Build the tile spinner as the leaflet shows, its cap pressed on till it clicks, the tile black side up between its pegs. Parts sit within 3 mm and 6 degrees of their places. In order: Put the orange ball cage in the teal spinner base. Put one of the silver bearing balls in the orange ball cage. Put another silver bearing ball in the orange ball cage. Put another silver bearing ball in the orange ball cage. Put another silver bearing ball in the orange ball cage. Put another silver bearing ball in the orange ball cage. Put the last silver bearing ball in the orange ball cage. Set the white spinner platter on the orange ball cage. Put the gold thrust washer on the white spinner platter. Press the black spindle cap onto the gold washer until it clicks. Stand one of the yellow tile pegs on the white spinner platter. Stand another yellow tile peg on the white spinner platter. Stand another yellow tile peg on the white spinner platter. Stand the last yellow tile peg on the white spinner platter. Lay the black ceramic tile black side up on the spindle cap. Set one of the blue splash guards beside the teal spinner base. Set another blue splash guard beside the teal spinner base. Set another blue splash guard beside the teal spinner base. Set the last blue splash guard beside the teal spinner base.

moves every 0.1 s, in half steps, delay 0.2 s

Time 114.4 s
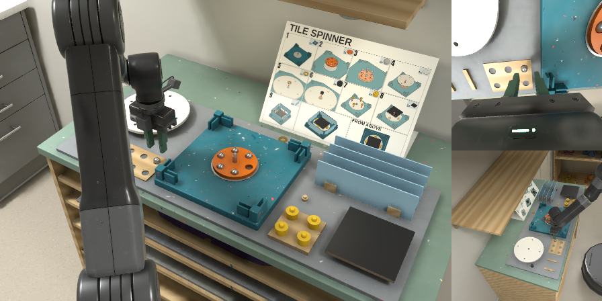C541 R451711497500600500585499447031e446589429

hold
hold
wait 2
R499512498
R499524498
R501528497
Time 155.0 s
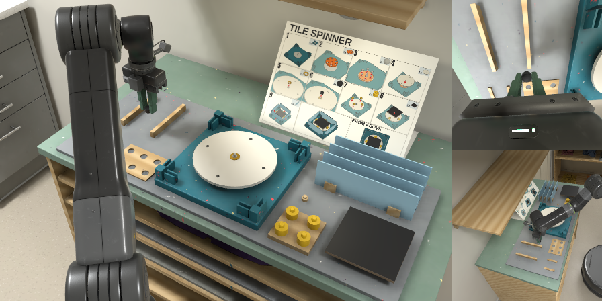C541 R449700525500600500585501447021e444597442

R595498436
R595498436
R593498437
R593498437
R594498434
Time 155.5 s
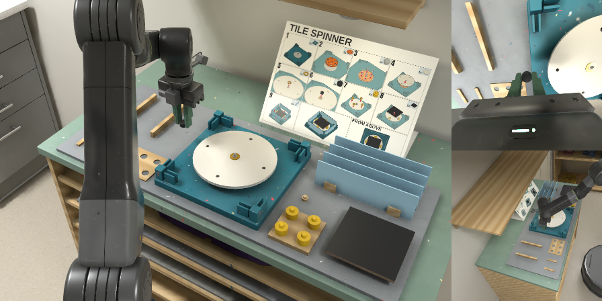C541 R474700508500600500585500447021e456588433

R593500437
R589502439
R580506447
R551516464
R522524482
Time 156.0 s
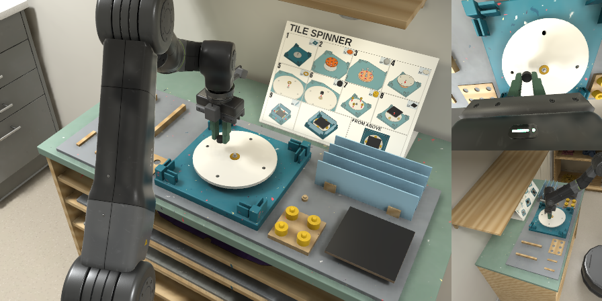C541 R499700492500600500585501447021e468584426

R504518495
hold
R499500498
hold
hold
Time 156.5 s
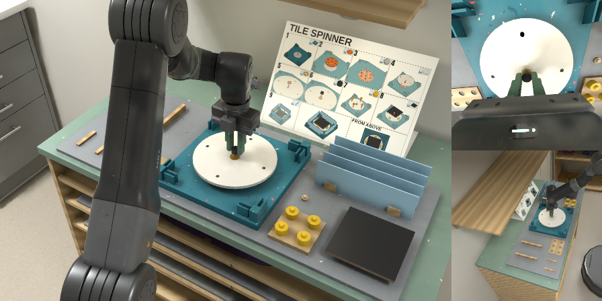C541 R503704489500600500585500447021e469585427

hold
hold
hold
R497498499
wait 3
R500502496
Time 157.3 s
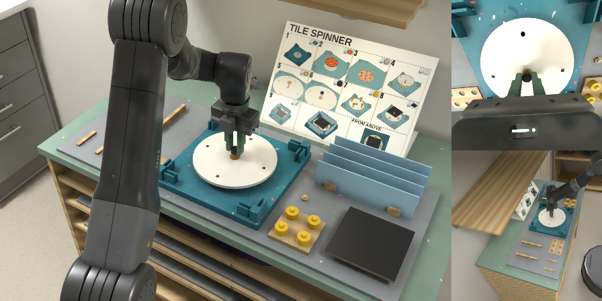C541 R503704489500600500585500447021e469586427

R500504496
R500506496
R501506497
R501508497
R501508497
R501510497
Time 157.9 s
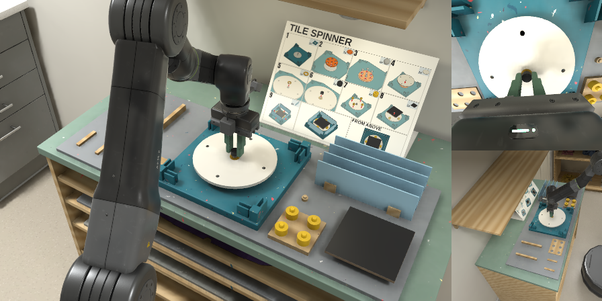C541 R503706489500600500585500447021e470586428

R499510498
R499512498
R499514498
hold
hold
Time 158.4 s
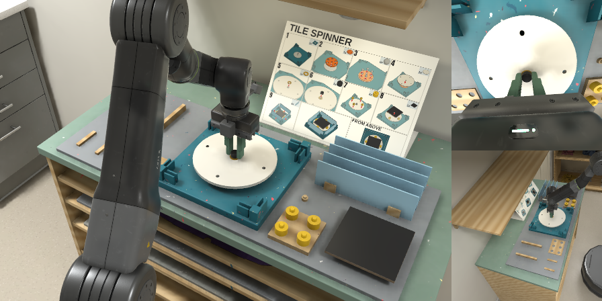C541 R503707489500600500585500447021e470587429

R501508497
R501504497
R501498497
R501496497
R501494497
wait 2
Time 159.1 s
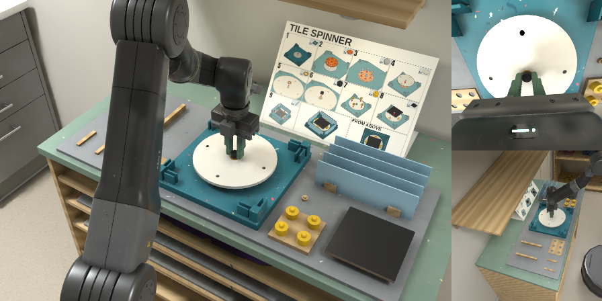C541 R503707489500600500585500447021e470587428

R501496497
R501498497500500500517
hold
hold
hold
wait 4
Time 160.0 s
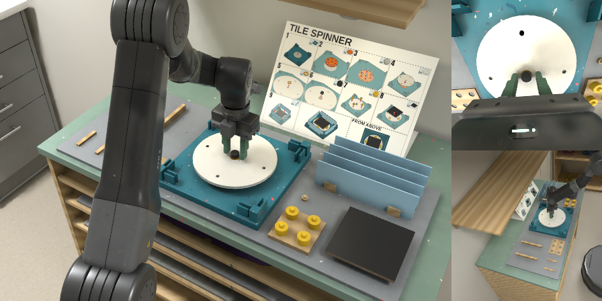C541 R503707489500600500585500447038e470587428

R499478498
R503458494
R526458464
R550474434500500500506
R563488417
R566496411
R568498410
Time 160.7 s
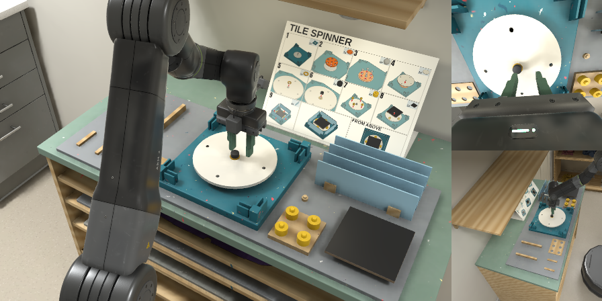C541 R510700480500600500585500447038e473581419

R568498410
R566500411
R564506414
R555528427
R542550445
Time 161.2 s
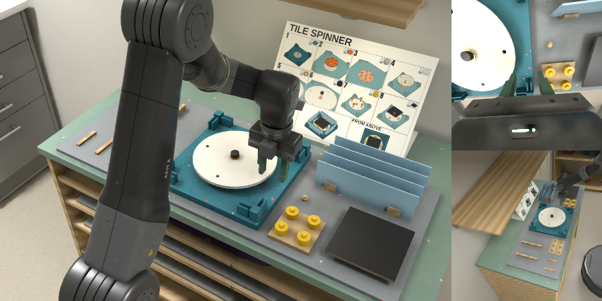C541 R528700456499600500585501447044e481577408

R521550469
R506536487
R498518497
R497506499
hold
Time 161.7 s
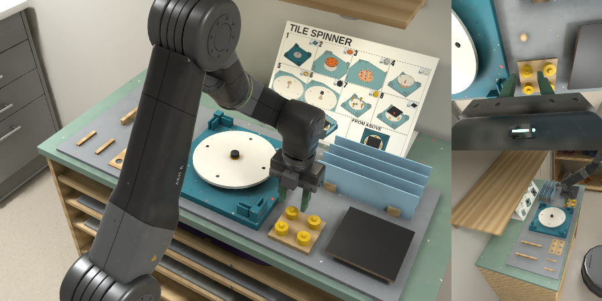C541 R536710446499600500585500447044e488581411

hold
R500514500
R500528500
R500534500
R497526499
